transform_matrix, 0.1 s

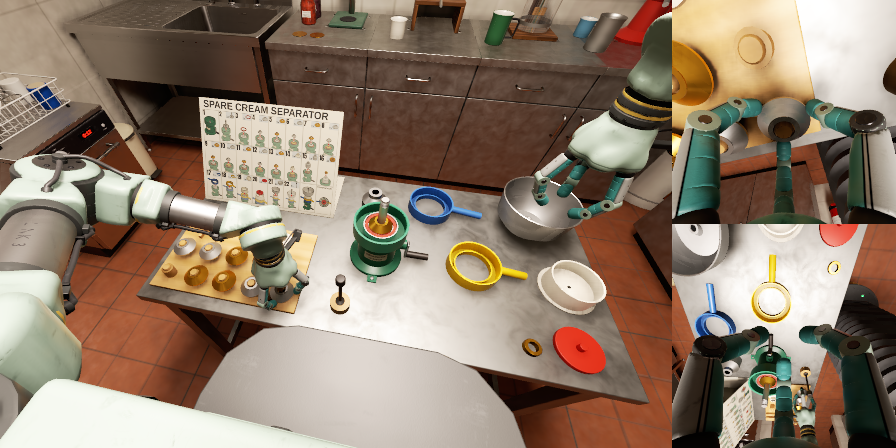R 503 -299 1070, 0 0 -100, -89 45 0, 38, tips 0 -27 147, 23 13 147, -23 13 146. L 381 199 792, 0 0 -100, 21 -98 0, 53, tips 0 34 146, 30 -17 146, -30 -18 146. Base. Head 11 50. Camera 102 14 1411, 63 12 -77, 19 -98 0
right matrix: -0.450 -0.893 0.003 0.503 -0.893 0.450 0.003 -0.299 -0.003 -0.001 -1.000 1.070; gripper: 0.038; thumb: 0.000 -0.027 0.147; index: 0.023 0.013 0.147; middle: -0.023 0.013 0.146
left matrix: 0.978 0.209 0.003 0.381 0.209 -0.978 -0.003 0.199 0.003 0.004 -1.000 0.792; gripper: 0.053; thumb: 0.000 0.034 0.146; index: 0.030 -0.017 0.146; middle: -0.030 -0.018 0.146
base: 0.000 0.000 0.000
head: 0.187 0.874

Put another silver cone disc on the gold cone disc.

right thumb: 0.000 -0.027 0.146; index: 0.023 0.014 0.147; middle: -0.024 0.014 0.146
left matrix: 0.978 0.209 0.003 0.381 0.209 -0.978 -0.003 0.199 0.002 0.004 -1.000 0.804; gripper: 0.038; thumb: 0.000 0.029 0.145; index: 0.024 -0.014 0.145; middle: -0.024 -0.014 0.145
